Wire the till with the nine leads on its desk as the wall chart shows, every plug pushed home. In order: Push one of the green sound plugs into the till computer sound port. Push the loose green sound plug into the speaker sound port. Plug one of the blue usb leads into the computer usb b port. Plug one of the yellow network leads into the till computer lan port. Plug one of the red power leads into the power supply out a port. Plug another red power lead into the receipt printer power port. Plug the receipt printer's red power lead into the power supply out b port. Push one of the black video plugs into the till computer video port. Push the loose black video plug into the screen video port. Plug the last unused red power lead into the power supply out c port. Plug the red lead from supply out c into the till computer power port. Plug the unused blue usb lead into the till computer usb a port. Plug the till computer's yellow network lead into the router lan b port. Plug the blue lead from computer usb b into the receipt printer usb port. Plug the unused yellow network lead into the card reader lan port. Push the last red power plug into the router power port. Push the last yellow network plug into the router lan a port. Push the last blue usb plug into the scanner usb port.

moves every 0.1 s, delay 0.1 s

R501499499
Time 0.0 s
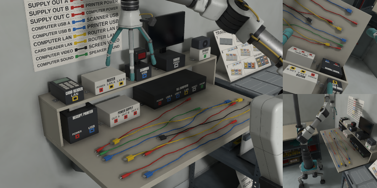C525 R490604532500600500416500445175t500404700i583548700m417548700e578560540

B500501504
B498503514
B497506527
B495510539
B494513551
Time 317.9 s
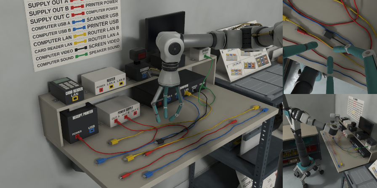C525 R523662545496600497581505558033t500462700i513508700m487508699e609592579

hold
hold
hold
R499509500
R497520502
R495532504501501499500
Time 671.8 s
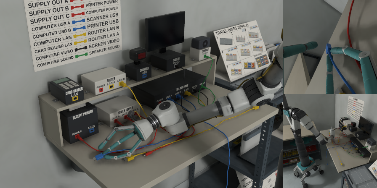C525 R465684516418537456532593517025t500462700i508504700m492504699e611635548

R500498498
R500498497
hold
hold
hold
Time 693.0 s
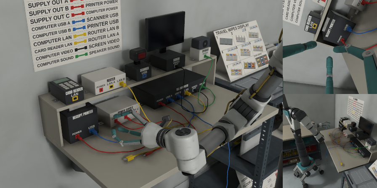C525 R476652511424519563505597477035t500460700i513508700m486507699e594645528

R476475481502480513500e505491520
R477474477503477513500e506490522
R480474473504475512500e507489524
R484476468504473510500e507487525
R489480463505471508500e508486525
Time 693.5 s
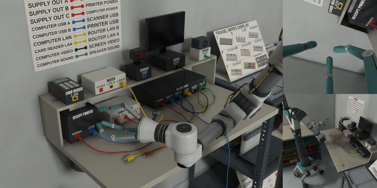C525 R464640501407501537493598480035t500460700i513508700m486507699e596641536

R494487459506469506500e509485526
R500494457508468503500e509483527
R507502456509467500500e509482528
R514512458511467496500e510480528
R521523461512467492500e510480528
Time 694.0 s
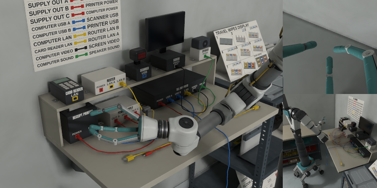C525 R461635481401493493494599486035t500460700i513508700m486507699e599635546

R527533467514468488500e510478527
R531541474515470485500e508478526
R532545482516472483500e505477523
R529544490517475480500e499479520
R522537497517478479500e491480516
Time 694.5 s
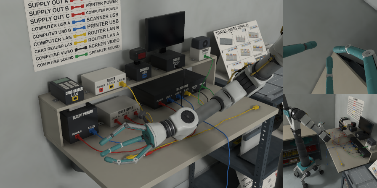C525 R473651465415515450513599507035t500460700i513508700m486507699e603627556

R514527503517481479500e483480512
R508521509517484479500e478482509
R505516517517488479500e476482507
R504512524518492479500e475482506
R504509531519495479500e475481506
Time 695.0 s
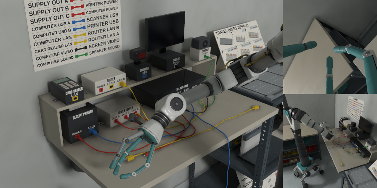C525 R481667466441552438536586537035t500460700i513508700m486507699e597619561

R504506537519497479500e476481505
R504502542519500480500e477481504
R505498544519502481500e479481504
R506494546518504482500e481482503
R507491545517505483500e482483502
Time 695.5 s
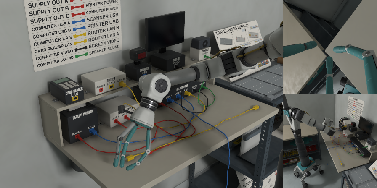C525 R484672484464581455557558558035t500460700i513508700m486507699e587612563

R507488543516506485500e484483502
R507485541516507486500e485484502
R507484537514507488500e487486501
R507484533513507489500e488487501
R507484529511506491500e490489501
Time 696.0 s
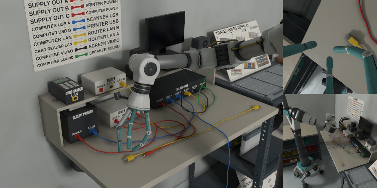C525 R489667507482596480574527562035t500460700i513508700m486507699e579603564

R507485524510506492500e492490501
R506487519508505494500e494492501
R505490514506504495500e496494501
R503493509504503497500
R502495504
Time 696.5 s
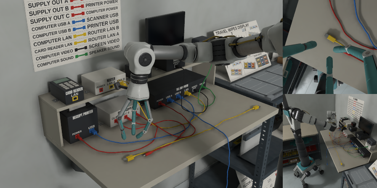C525 R492662518491599493581511558035t500460700i513508700m486507699e576600565

hold
hold
hold
R500509500
R499521500
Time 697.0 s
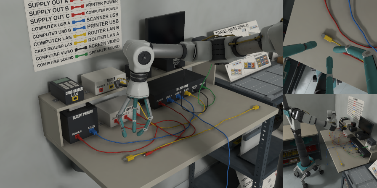C525 R492662519492599494581510557035t500460700i513508700m486507699e576600565

R500533500501499499500
R499537500
R500535500
R500531499
R501525499
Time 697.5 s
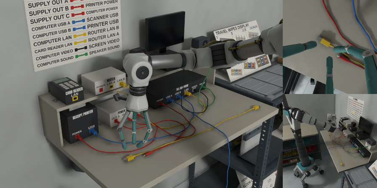C525 R492676520493600495581509558035t500460700i513508700m486507699e577604563

R501520499
R500512499
hold
hold
hold
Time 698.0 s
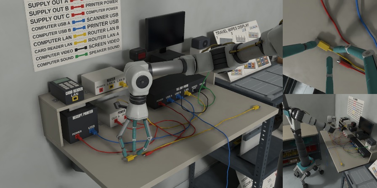C525 R492683520493600495581509558035t500460700i513508700m486507699e578607561

R500503499
R499507499
R499509499
R500508499
R501506499
R501505499
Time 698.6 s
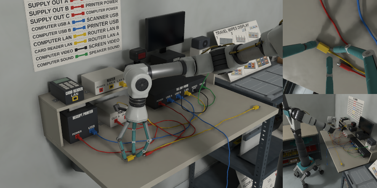C525 R491686520493600495581509558035t500460700i513508700m486507699e578608561

hold
R501502499t500502499
Rt500503499
hold
Rt500504500
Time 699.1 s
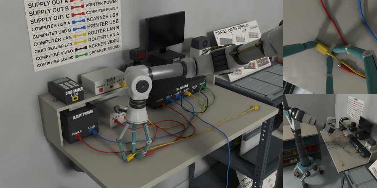C525 R491687520492600494581510558035t500459699i513508700m486507699e578609561

Rt500503500i494496500m506497501
Rt500503501
Rt500504501
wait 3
Rt500503500
hold
Rt500502499
hold
Rt500502498
hold
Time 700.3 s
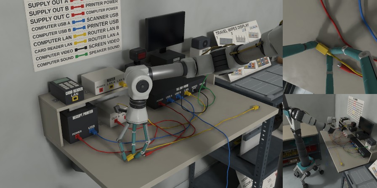C525 R491687520492599494581510558026t500460699i507504700m492504700e578609561

Rt500503500
R501500499
Rt500502503
R502500500498500503500
R503500500496500506500
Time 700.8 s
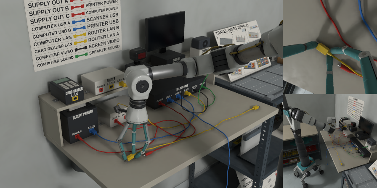C525 R491687520492599494581510558025t500461700i507504700m492504700e578609561

R505500502492500511500t500500501
R505499502489500514500t500498499
R506498503488500517500t500496498
R505497502487500518500t500498498
R505497501487500518500
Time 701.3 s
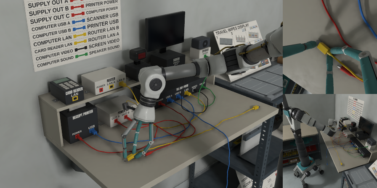C525 R492687520473594481577533555027t500459700i507504700m492504700e592611566

R504498501487500518500t500501500
R504498501487500519500
R504499502487500519500
R505499502486500519500
R504499502486501518500
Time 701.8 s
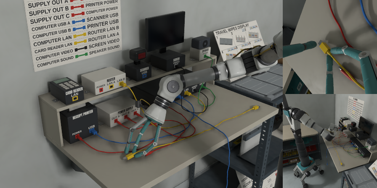C525 R492685519447576461561565545026t500459699i507504700m492504700e615614569

R503500502487501518500
R503501501487501518500
R503502501487501519500
R503502501487501519500
R503502501488501519500
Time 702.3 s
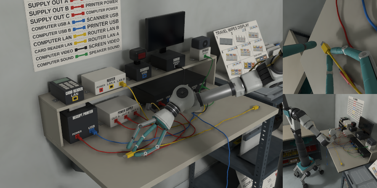C525 R492685520431553450543585530026t500459699i507504700m492504700e627622562

R502501501488501518500
R502500500492501513500
hold
R500498499499500503500
hold
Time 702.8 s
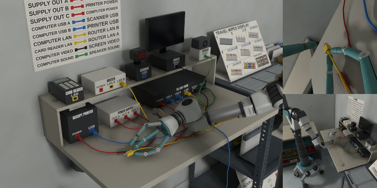C525 R492684520423532445526595518026t500459699i507504700m492504700e634637546

hold
hold
R501499498
Rt500506502
Rt500505502
Rt500506501
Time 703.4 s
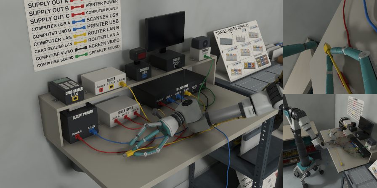C525 R492684520423531445525595518025t500461700i507504700m492504700e633637545

Rt500508500
Rt500509500
Rt500508500
Rt500508500
Rt500509500
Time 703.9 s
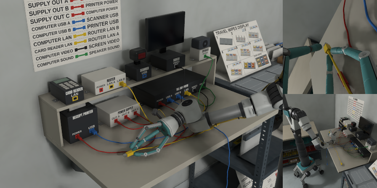C525 R492684520423531445525595518016t500475701i507504700m492504700e633637545

Rt500509499
Rt500509499
Rt500507499
hold
Rt500504499m502500499
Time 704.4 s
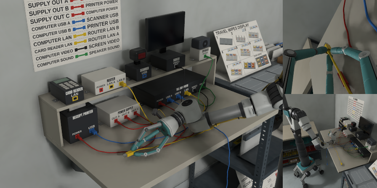C525 R492684520423531445525595518008t500487700i508504700m491505700e633637545

Rt500505498i500500499m503499498
Rt500509498i496498499m507496498
Rt500508498i493496498m509494497
Rt500506500i492495498m508494498
Rt500503500i491495497m508494497
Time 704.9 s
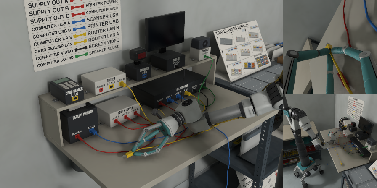C525 R492684520423531445525595518003t500493699i508505700m494504700e633637545

Rt500501501i490494497m507493498
Rt500500499i490494496m508493497
hold
hold
hold
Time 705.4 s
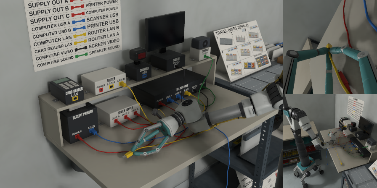C525 R492684520423531445525595518003t500490700i507502700m493501700e633637545

hold
R502490500
R504483501
R509478505
R514479508
R515483510
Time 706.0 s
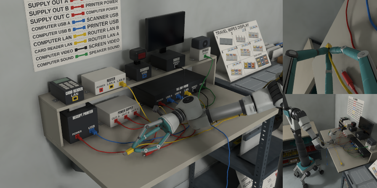C525 R494679521423531445525595518003t500490700i507502700m493501700e637634549

R513488508
R508492504
R504496502
hold
hold
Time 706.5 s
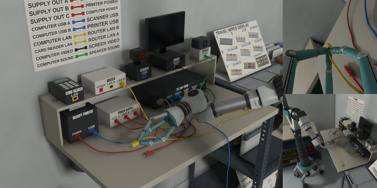C525 R498675524423531445525595518003t500490700i507502700m493501700e640632551

hold
R490493491500504501500
R478486483500510502500
R464478473500515503500
R457474470501519504500
R459474472501518504500
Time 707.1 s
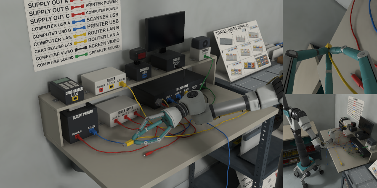C525 R489670519416529455525596515003t500490700i507502700m493501700e637634548

R466476477501517504500
R471478481500515503500
R474479484500515504500e460468537
R475480490500517504500e457471531
R478482493501518503500e462486513
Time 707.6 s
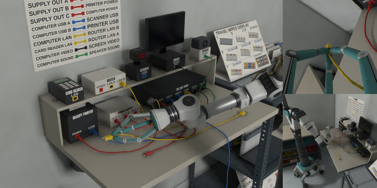C525 R474661512406525475523597510003t500490700i507502700m493501700e625628558

R480484497502521502500
R481484500502522502500
R481484501502524502500
R480484503502524503500
R480483503502524503500
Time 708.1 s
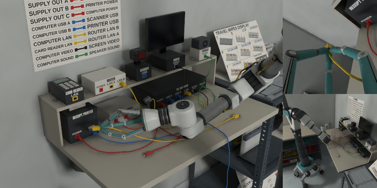C525 R463653514402520509521598504003t500490700i507502700m493501700e607630554

R481484505502524503500
R482485507502524503500
R484486510502524503500
R485488513502524503500
R487491516502524503500
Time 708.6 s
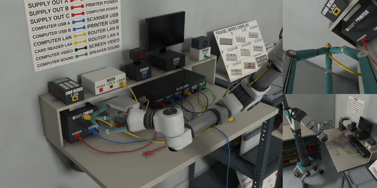C525 R456646520411515543517599500003t500490700i507502700m493501700e593639537

R488493518502524503500
R487494520502523503500
R485495522502520502500
R484497524501516501500
R483499523501510501500
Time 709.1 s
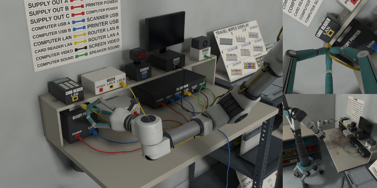C525 R451644530428511569513599498003t500490700i507502700m493501700e581641525

R485501519
R491501512
hold
hold
hold
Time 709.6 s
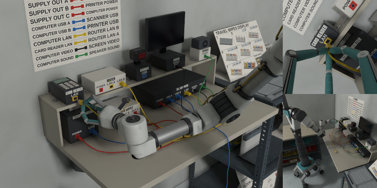C525 R446644538435509575512599498003t500490700i507502700m493501700e575639522

hold
R497499501499500500500
R495499505
R493498507499500501500
R493499507
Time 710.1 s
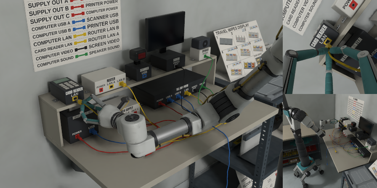C525 R444645540434510575512599497003t500490700i507502700m493501700e574638522

R494498506499500501500
R495499505
hold
hold
hold
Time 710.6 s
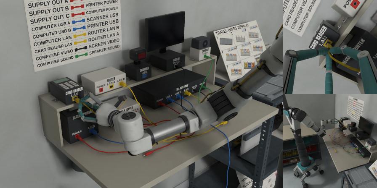C525 R442645542434510575511599496003t500490700i507502700m493501700e573637523

hold
R501498500
hold
R500498501
R499498500
R499498501
R499499500
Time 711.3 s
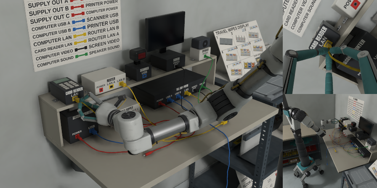C525 R442644543434510575511599496003t500490700i507502700m493501700e573637523

R499499500502500502500
R499499500503500503500
R499500501504500504500
R499500501504500504500
hold
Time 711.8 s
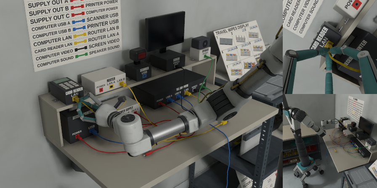C525 R442644544434505575507600500003t500490700i507502700m494501700e572637523

hold
hold
R499498502t500502499i498502499m501503499
R498498504t500504499i498503499m502506499
R497498505t500505499i497504499m503507498
